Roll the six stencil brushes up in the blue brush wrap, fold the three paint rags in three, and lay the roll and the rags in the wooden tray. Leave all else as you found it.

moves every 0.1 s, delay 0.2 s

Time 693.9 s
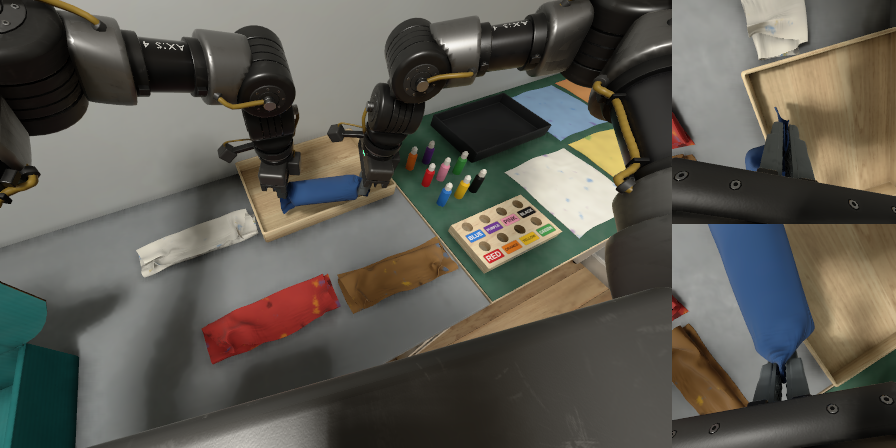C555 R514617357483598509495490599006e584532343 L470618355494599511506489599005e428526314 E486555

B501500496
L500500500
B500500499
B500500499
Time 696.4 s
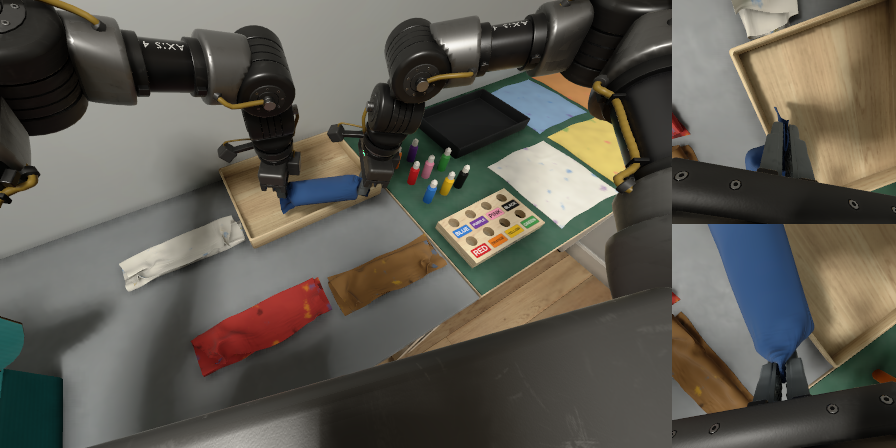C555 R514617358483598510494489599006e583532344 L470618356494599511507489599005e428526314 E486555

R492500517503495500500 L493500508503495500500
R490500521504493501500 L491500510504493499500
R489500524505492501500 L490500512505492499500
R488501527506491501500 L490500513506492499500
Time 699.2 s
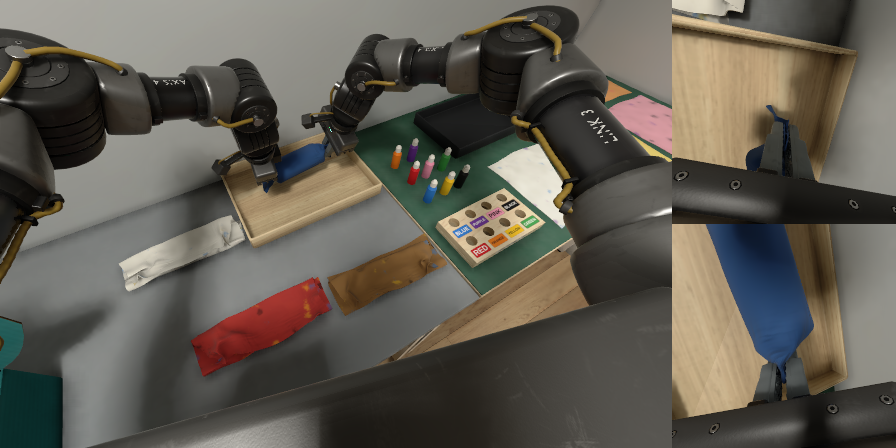C555 R492628402468590528455459579006e561544347 L453628380484591538467459585005e425539316 E486555

R493511512502500501500 L493511511
R494510512 L493511512502500501500
R493512512 L492511512
R493510513502500501500 L492511513
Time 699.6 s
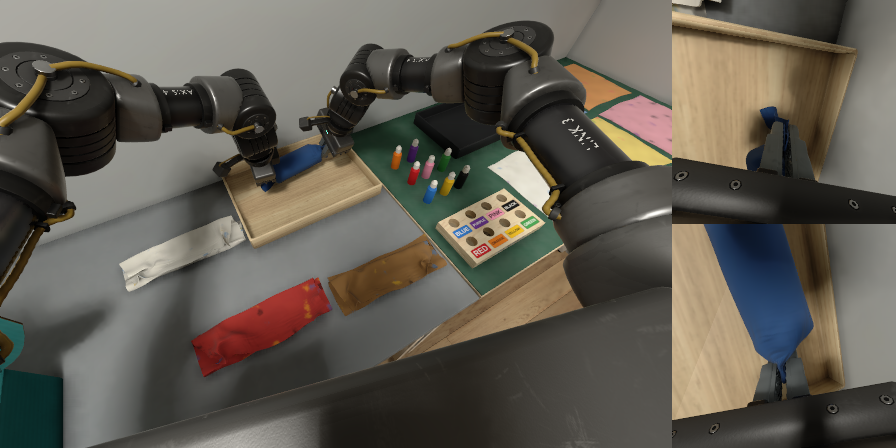C555 R489633407467589530455457579006e556549347 L450633385483590539467457584005e426543317 E486555

R492511512 L492510513502499501500
R493510512 L493510512
R493509512501500500500 L494509511
R494508510 L494507511501500500500e503515500
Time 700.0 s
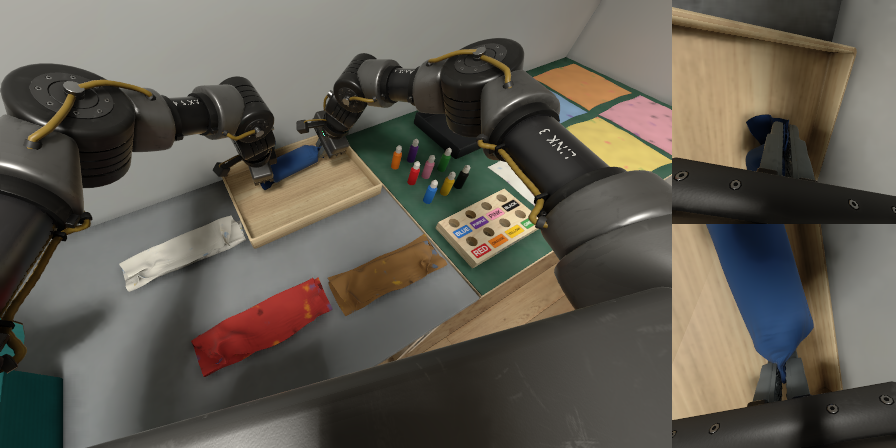C555 R486638412466589531456456578006e549554346 L448638390482589541467455583005e429548317 E486555

R495506509 L494507509
R495505508501500501500 L495506507
R496505506 L496505506
R498503505501500500500 L497503505
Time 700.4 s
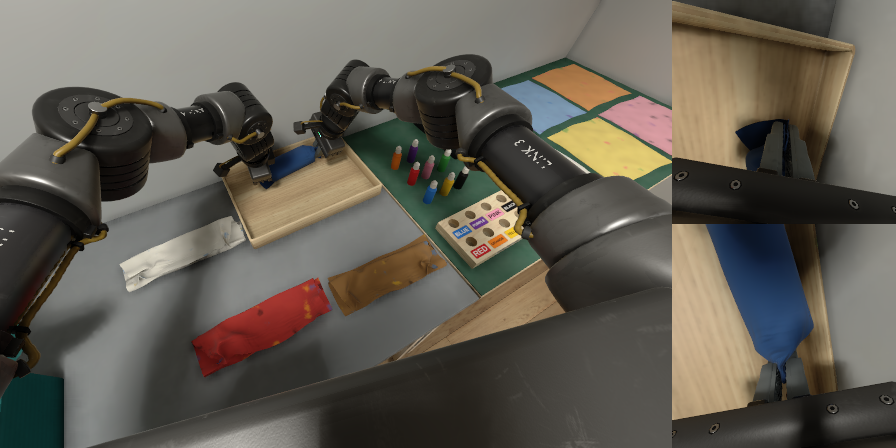C555 R484641415466588532456455578006e542558345 L445641394482589541467455583005e430553317 E486555

R498502504 L498502504
L498502502
R499501501 L499501501
hold
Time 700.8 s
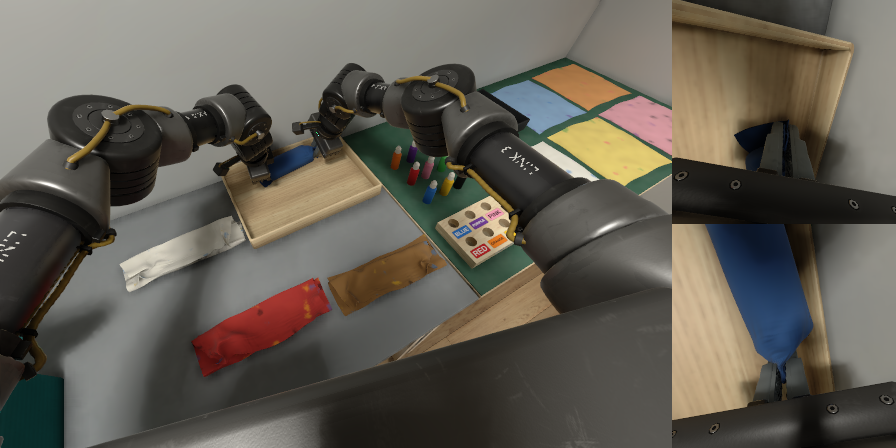C555 R483642417466588532456455577006e538560344 L444642395482589541467455583005e432555317 E486555

hold
hold
R500500501500500500523 L500500500500500500525
R500499501 L500499500
R500498500 L500498500
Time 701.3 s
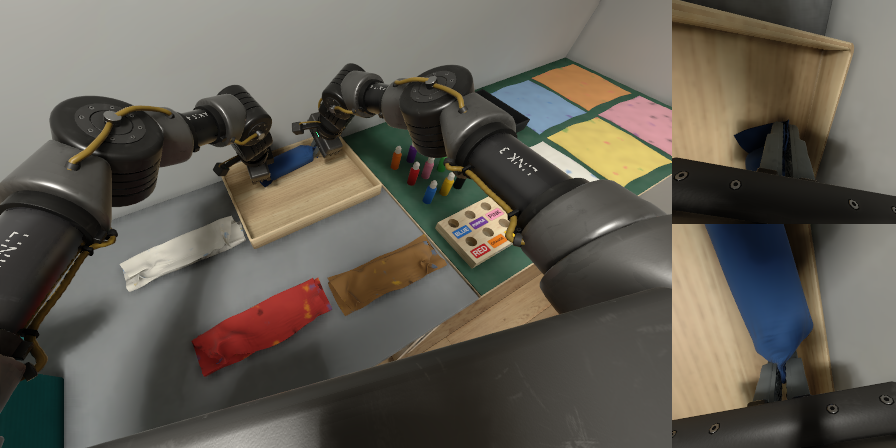C555 R483642417466588532456455578006e538560344 L444642395482589541467455583005e432555317 E486555

R500498500 L500498500
R501500499 L500500499500500500500
R500501500
hold
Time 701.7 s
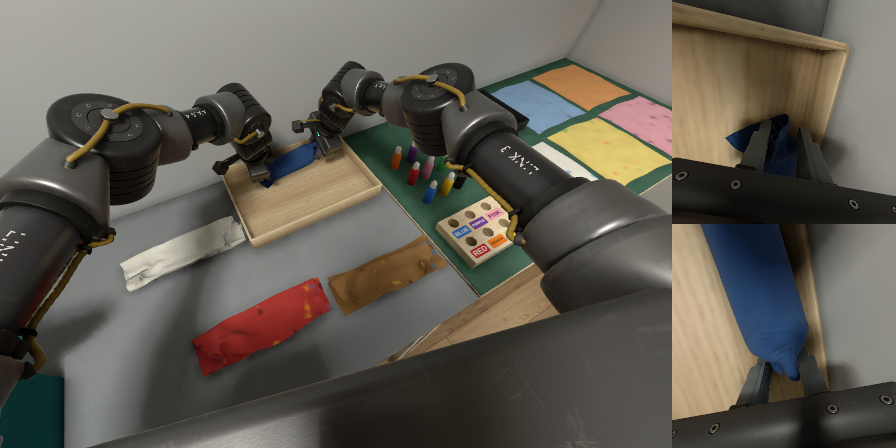C555 R483641418466588532456454577029e538559344 L444641396482589542467455583030e431554317 E486555

R500500500 L501500500
R501498499 L501498499
R501495497 L502495498
R503490496 L502490496
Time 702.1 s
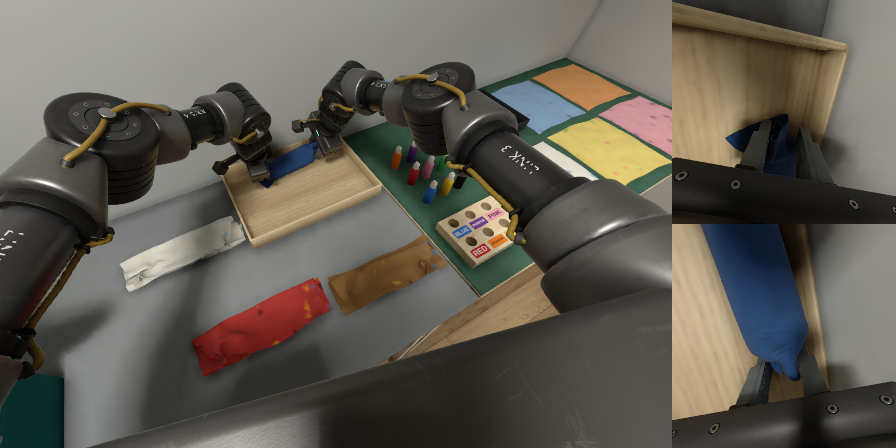C555 R483640417466588532456455577029e539559344 L444641395482589542467455583030e431554317 E486555

R503485494 L504485494
R504481492 L505481492
R505479491 L505479491
R506476490 L505476491
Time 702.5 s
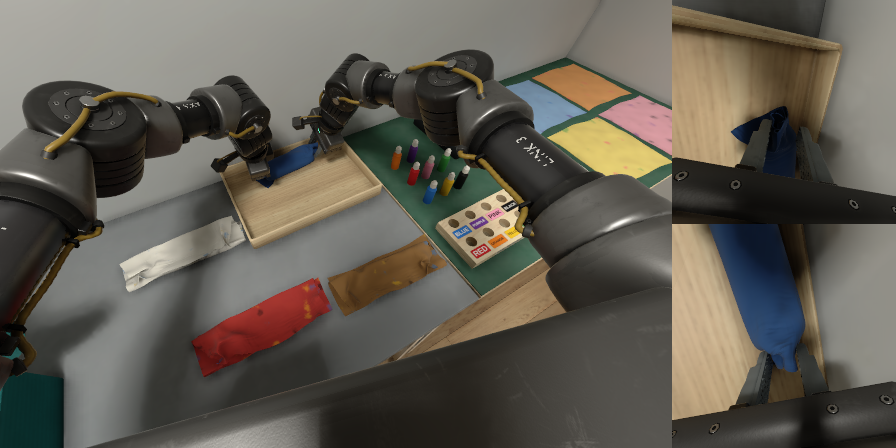C555 R484636415466588532456455577029e545554346 L446636393482589542467454583030e428549317 E486555

R506476490 L506476490
R506477491e517479502 L505477490
R505481492 L504482492
R502489495 L503489495
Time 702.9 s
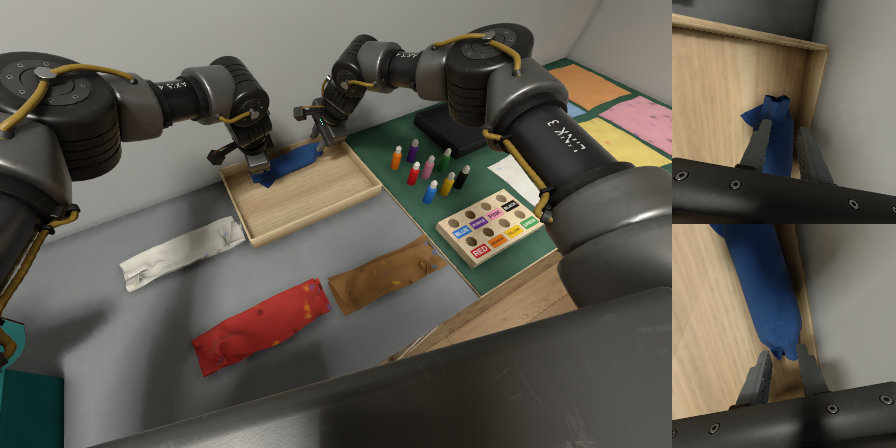C555 R487626411466588533456454577029e553546347 L448626389482589542467454583030e425542316 E486555

hold
hold
hold
hold
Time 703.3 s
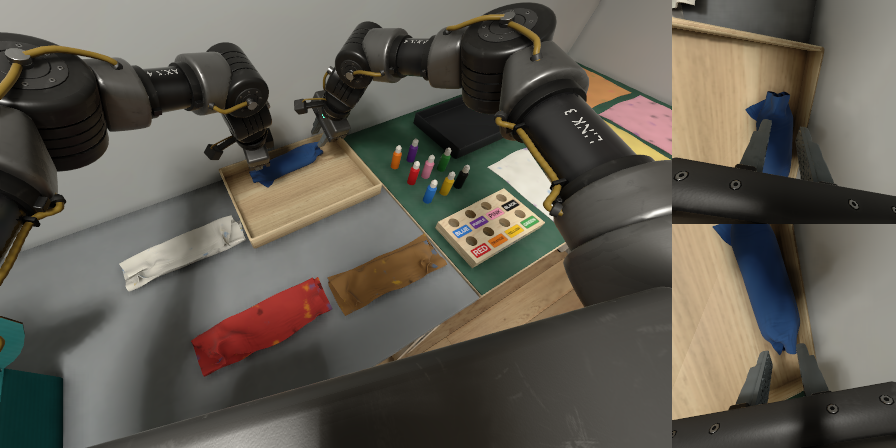C555 R487623410466588532456455577029e555543347 L449623388482589542467454583030e424539316 E486555

R505499492499500499506 L505500494499500499506
R511499485498501498500 L511499487498500499500
R517499477497501498500 L518498479497500498500
R521499471496501497500 L523498472496499497500e503492500
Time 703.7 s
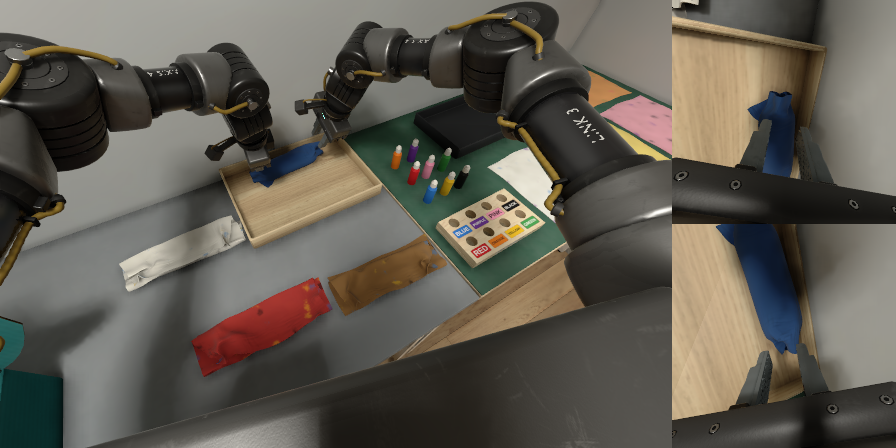C555 R489623407467589531456456578036e557542347 L450623386482590540467456583033e424539316 E486555

R525499463495501496500 L528499466494499496500
R528498458494501495500 L532498462493499496500
R531498456494502495500e531487496 L535497460493499495500
R532498454493502495500e529486495 L536498458493499495500e510487499
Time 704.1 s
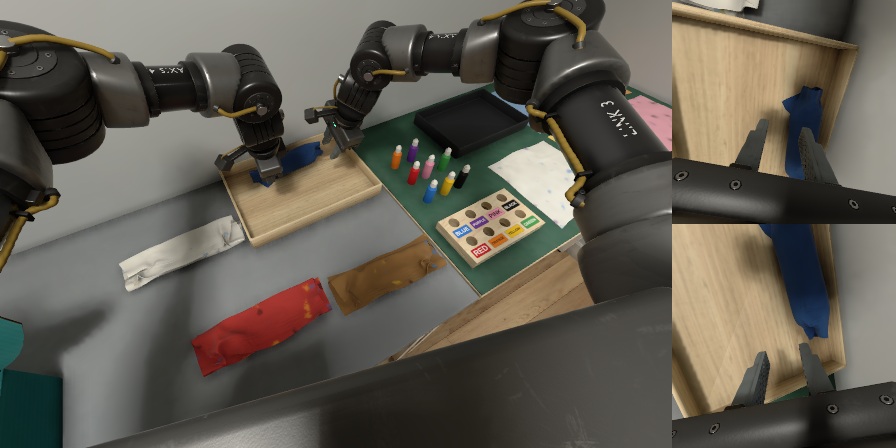C555 R498622394472592526455463581035e569539347 L461622373486593534464463586036e425536316 E486555

R533498453493501495500 L536498457493499496500e514486499
R532498453493501495500 L535498457493499496500e516482498
R532499454493501494500 L535500457493499495500e515489499
R532501454493502494500 L534501457493499495500
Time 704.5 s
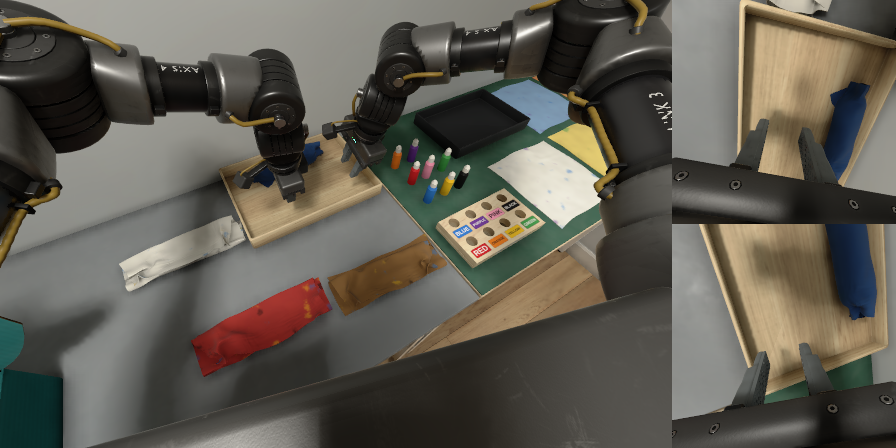C555 R511621375478596519455473585035e581534344 L475622356492596525461473588036e430531316 E486555

R532504454493501495500 L535503457493499495500
R532506454493501495500 L534506457494500496500e519496499
R532508454493501496500 L534507458494500496500e520496499
R532508454494502496500 L533507458494500496500e521500499
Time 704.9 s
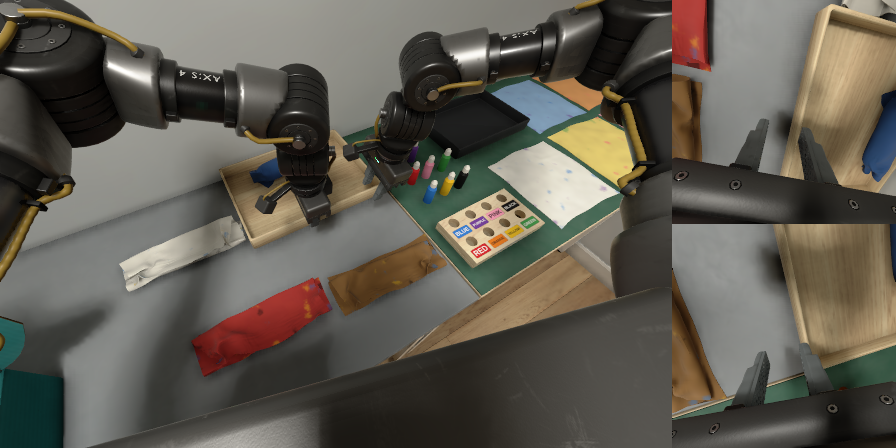C555 R524623357485598511455484588035e590533342 L489623339498599517458484589036e437530315 E486555

R531508455494502495500 L532507458494499496500e519507500
R529507457494501495500 L530507460494500496500e519511500
R527506460494501496500 L528506463494500496500
R525506464495501497500 L526506466495500497500
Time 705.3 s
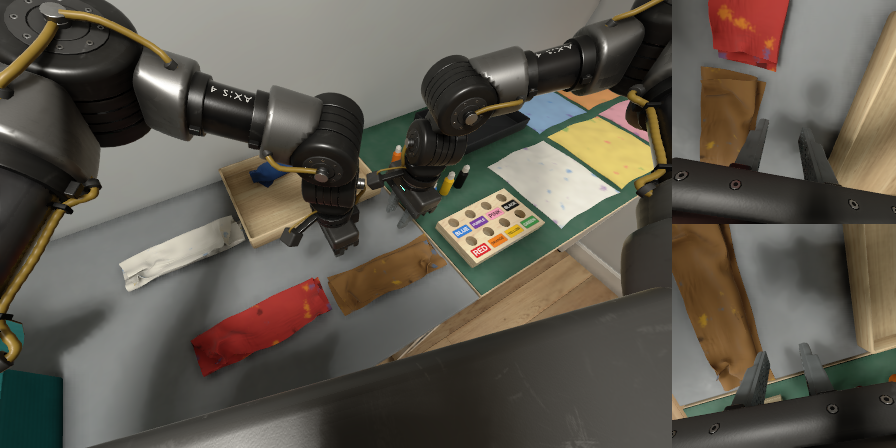C555 R536625339491600504456493590035e598534339 L501626322502600509457493590036e444532315 E486555

R521509469496500497500 L523508470496500498500
R517511473497500498500e507507497 L519510475498500498500
R513512478e505507498 L513512480
R510512483 L509513483
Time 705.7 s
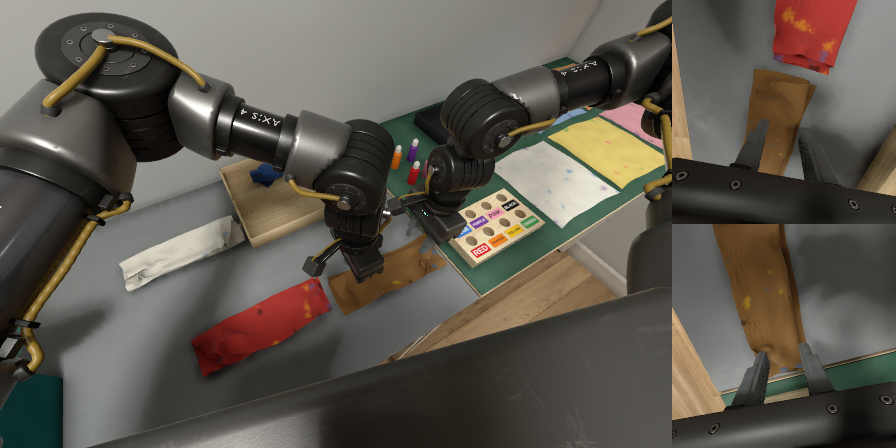C555 R544629326495600499457499590035e602536337 L511628310506600504457499590036e451536315 E486555

R507510487 L507511487
R505509490 L506509490e506513500
R503505495
L501502498
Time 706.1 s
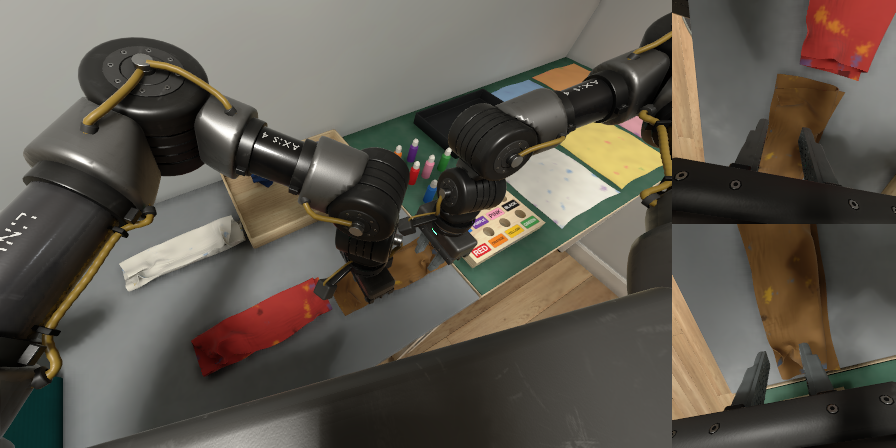C555 R548633320495600498457500590035e604539336 L514633304506600504457499590036e455541315 E486555

hold
hold
hold
R498506498 L501505500
R495512496 L501511500
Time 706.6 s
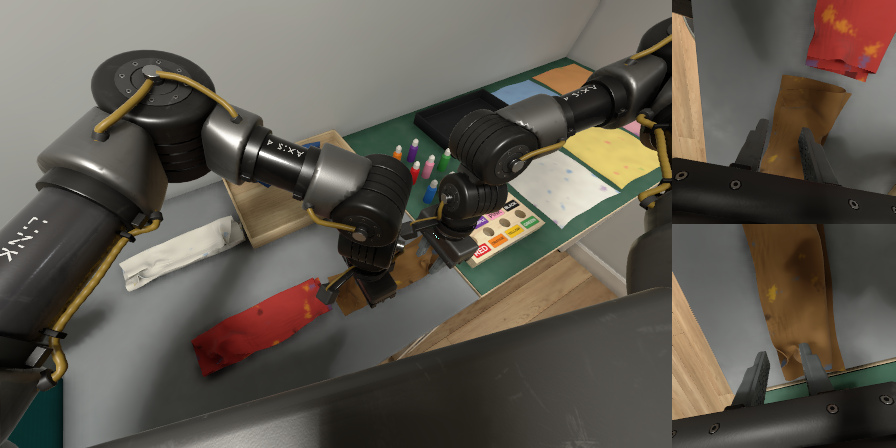C555 R548634320495600498457500590035e605540336 L514634304506600504457500590036e456542314 E486555

R495515496 L502515500
R496513497 L501514500
R497512498 L501513500
R498511498 L501511500
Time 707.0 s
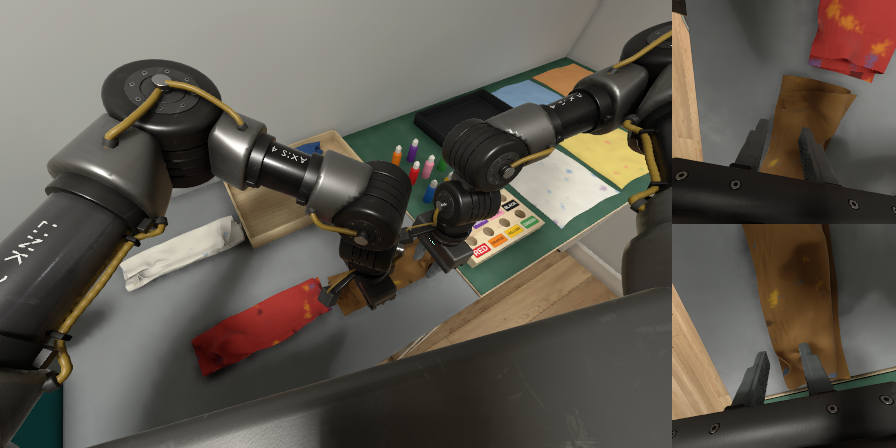C555 R547638319495600498457500590035e602545338 L515638304506600503457500590036e457546314 E486555

R499510499 L501510499
R499509499 L500508500
R499507499 L500506500
R499505499 L500505500
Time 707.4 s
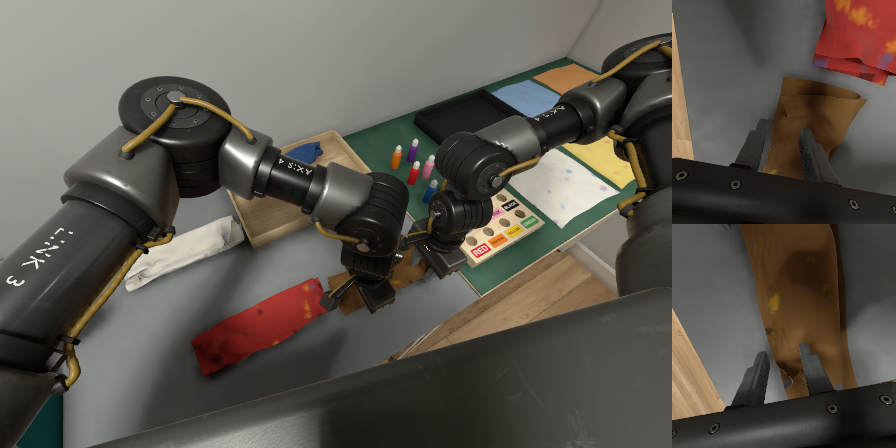C555 R546643318495600498457500590035e601548339 L515643304506600503457500590036e457549314 E486555

hold
hold
hold
R500500501500500500497 L500500500500500500497
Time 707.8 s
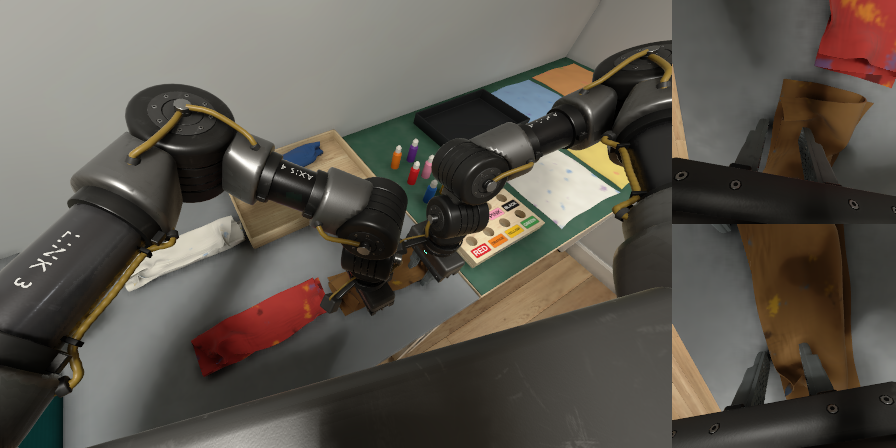C555 R546644318495600498457500590035e601550339 L515644304506600503457500590036e457550314 E486555

L499500501499500500496
R499500501500500500496
R499500501500500500497 L499500501500500500497
R499500501 L499500501
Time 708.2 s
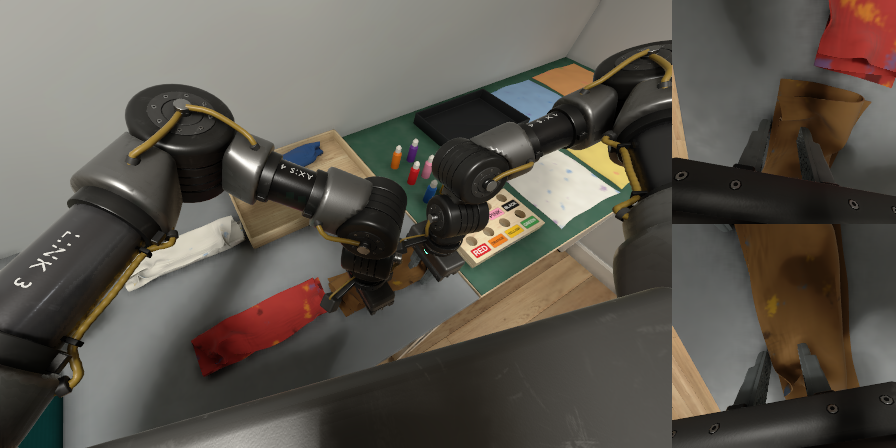C555 R546644318495600498457500590031e601549339 L515644304506600503457500590032e457550314 E486555

R499500501500500500497 L499500501500500500497
R499500501 L499500502
R499500502500500500497 L499500502500500500497
hold
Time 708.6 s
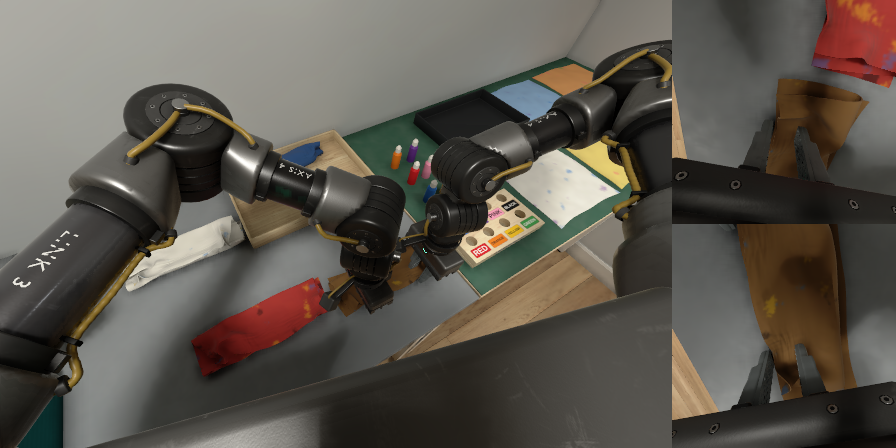C555 R545644319495600498457500590026e600549339 L515644304506600503457500590027e457550314 E486555

R499500501500500500497 L499500501500500500497
R499500501 L499500501
R499500502500500500497 L499500502500500500497
hold
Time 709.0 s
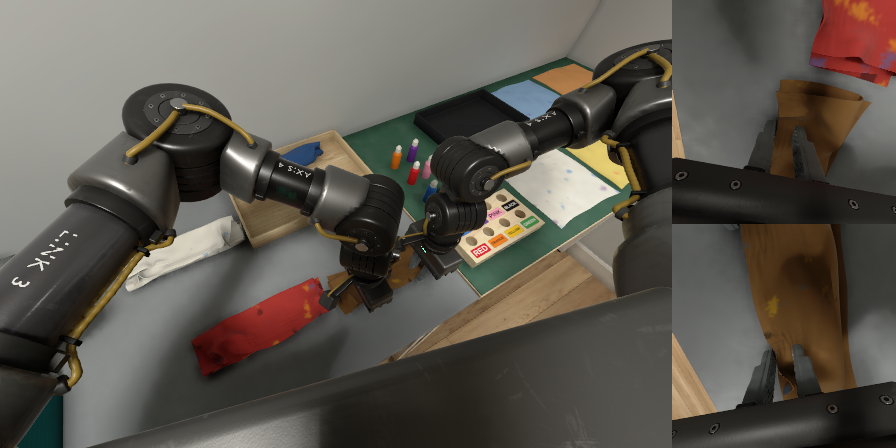C555 R545644319495600498457500590021e600549339 L515644305506600503457500590021e456550314 E486555

R500500501500500500497 L499500502500499500497
R500500501
R499500502500500500497 L499500501500500500497
L499500501
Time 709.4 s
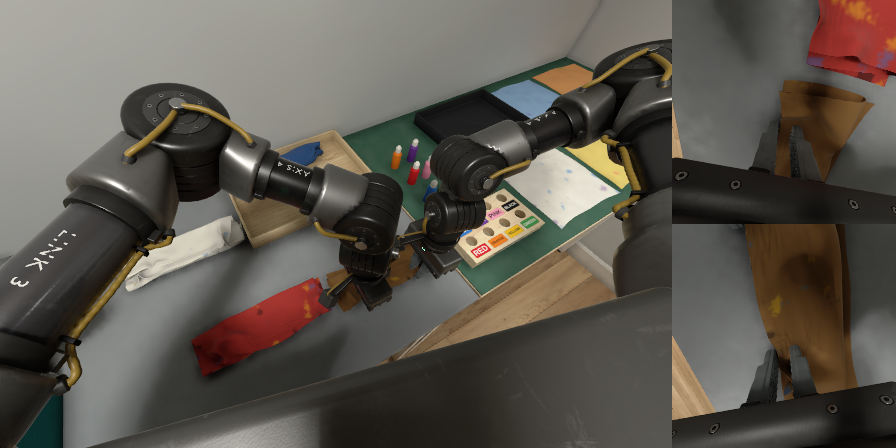C555 R545644320495600498457500590015e600549339 L514644306506600503456500590015e456550315 E486555

R499500501500500500497 L499500501500500500497
R499500501 L499500502
R499501502500500500497 L499501502500500500497
hold
